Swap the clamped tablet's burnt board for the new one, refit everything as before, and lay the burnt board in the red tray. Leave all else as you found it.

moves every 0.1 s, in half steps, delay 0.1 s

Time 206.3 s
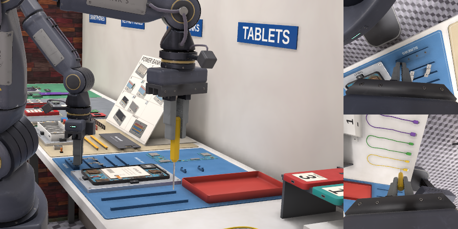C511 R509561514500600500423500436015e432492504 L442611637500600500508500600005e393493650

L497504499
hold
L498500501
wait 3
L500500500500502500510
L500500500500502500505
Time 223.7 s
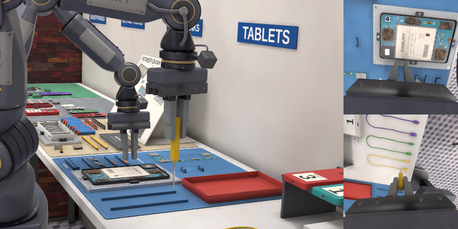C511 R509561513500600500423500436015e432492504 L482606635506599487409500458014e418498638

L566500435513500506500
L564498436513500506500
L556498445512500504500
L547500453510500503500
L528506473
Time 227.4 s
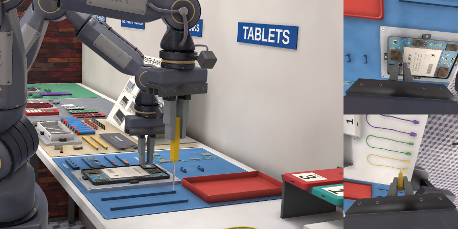C511 R509561513500600500423500436015e432492504 L486606631500600500409500458011e422498631

L439506561
L452516548
L472530527
L487538511
L496528501
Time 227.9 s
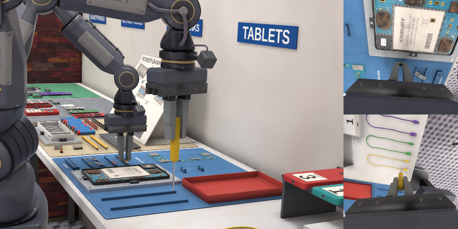C511 R509561513500600500423500436015e432492504 L474611644500600500409500458011e419498637

L497514499
hold
L500500500
L500500500
hold
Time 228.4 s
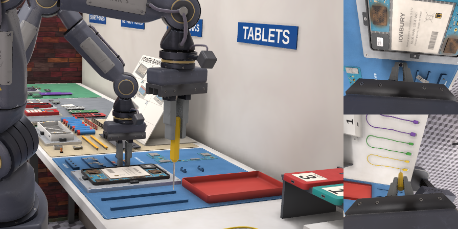C511 R509561513500600500423500436015e432492504 L474614644500600500409500458011e420498637

hold
L498498501500500500510
L498498501500500500504
hold
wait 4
L497478499500500500521
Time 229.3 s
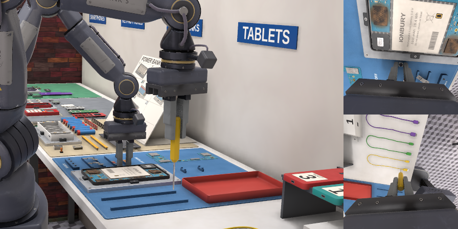C511 R509561513500600500423500436015e432492504 L474614644500600500409500458015e420498637

L500458494
L507460474
L517474449
L529488428
L533496415
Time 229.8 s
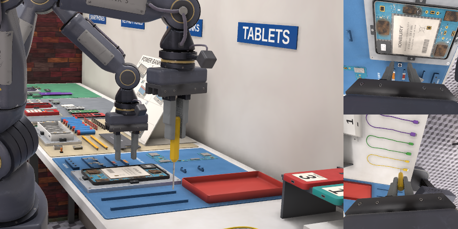C511 R509561513500600500423500436015e432492504 L477606636500600500409500458036e418496632

L533498409
L531498412
L530500421
L524502438
L513508459
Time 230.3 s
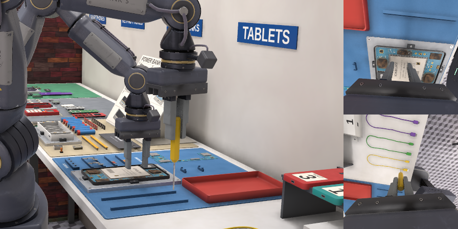C511 R509561513500600500423500436015e432492504 L486606613500600501409500458036e425500619

L504512482
L500510496
hold
hold
hold
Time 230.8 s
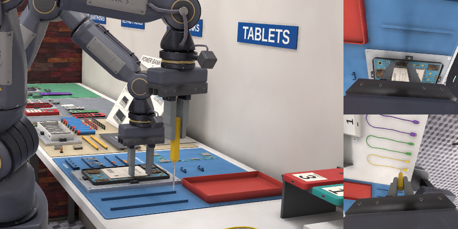C511 R509561513500600500423500436015e432492504 L488608609500600500409500458036e427501618

hold
L498504501
L498508501
L498508501
L498506501
hold
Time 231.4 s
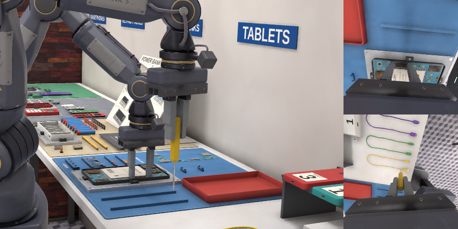C511 R509561513500600500423500436015e432492504 L488610609500600500409500458036e428501618

hold
L496500501
hold
hold
L498498501
L498498501499500498464
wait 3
